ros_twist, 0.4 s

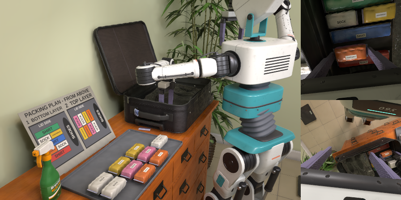R 294 -85 452, 0 0 -100, 0 100 0, 128. L 393 271 99, 0 0 -100, 53 -85 0, 111. Base. Camera -805 1087 687, 81 -48 -35, -51 -86 0

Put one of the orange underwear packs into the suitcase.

right_twist: {linear: {x: 0.000, y: 0.000, z: 0.000}, angular: {x: 0.00, y: 0.00, z: 0.00}}
right_gripper: {position: 0.128}
left_twist: {linear: {x: -0.002, y: -0.002, z: -0.098}, angular: {x: 0.00, y: 0.00, z: 0.00}}
left_gripper: {position: 0.101}
cmd_vel: {linear: {x: 0.000, y: 0.000}, angular: {z: 0.000}}
